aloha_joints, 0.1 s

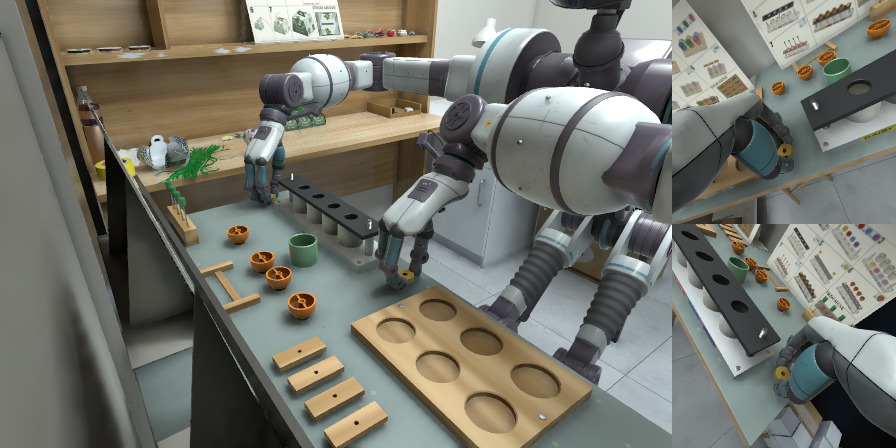R joints -43 79 80 120 91 -53 -6, 573 -506 21, 0 0 -100, 91 41 0, 20, tips 22 36 153, 33 77 154, 9 75 154. L joints 130 26 -95 133 54 -97 107, 570 -59 23, 0 0 -100, -100 -1 0, 21, tips 20 -35 153, 34 -75 155, 9 -77 155. Torso joints 271. Camera 1020 336 408, -55 -71 -45, -79 62 -2
[2.270, 0.462, -1.660, 2.324, 0.949, -1.685, 1.865, 0.18, 0.020, -0.035, 0.153, 0.034, -0.075, 0.155, 0.009, -0.077, 0.155, -0.758, 1.383, 1.389, 2.101, 1.595, -0.933, -0.101, 0.17, 0.022, 0.036, 0.153, 0.033, 0.077, 0.154, 0.009, 0.075, 0.154, 0.271]

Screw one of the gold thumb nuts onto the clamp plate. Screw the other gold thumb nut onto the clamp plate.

[2.291, 0.463, -1.623, 2.324, 0.991, -1.701, 1.852, 0.05, 0.022, -0.045, 0.151, 0.033, -0.070, 0.154, 0.008, -0.072, 0.153, -0.736, 1.390, 1.406, 2.087, 1.645, -0.978, -0.149, 0.05, 0.023, 0.047, 0.150, 0.033, 0.072, 0.153, 0.008, 0.070, 0.152, 0.271]
